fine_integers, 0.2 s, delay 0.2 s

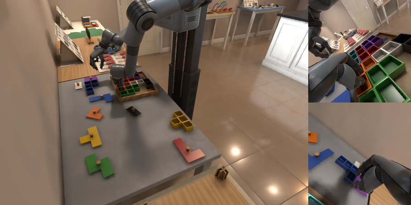R 387 -324 131, 1 1 -100, 97 -23 1, 15, tips 16 31 123, 25 63 125, 6 62 125, -13 41 67. L 342 -127 50, -7 -9 -99, 33 94 -10, 5, tips 16 -35 123, 24 -57 125, 6 -56 125, -14 -43 57. Base. Camera 801 772 674, -50 -62 -61, -77 63 0
38712,-32447,13061,24676,19430,151,1491,1626,3122,12349,2493,6285,12501,560,6240,12494,-1314,4063,6688,34180,-12662,4982,-5204,-30361,1487,536,1623,-3465,12325,2436,-5671,12481,560,-5630,12458,-1357,-4305,5675,0,0,0

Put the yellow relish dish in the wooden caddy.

38702,-32436,13069,24674,19430,152,1498,1628,3132,12349,2444,6262,12500,560,6246,12491,-1325,4063,6657,34163,-12629,7173,-5206,-30360,1485,1573,1722,-3100,12326,2535,-6319,12482,560,-6228,12458,-1348,-4142,6347,2,3,-3
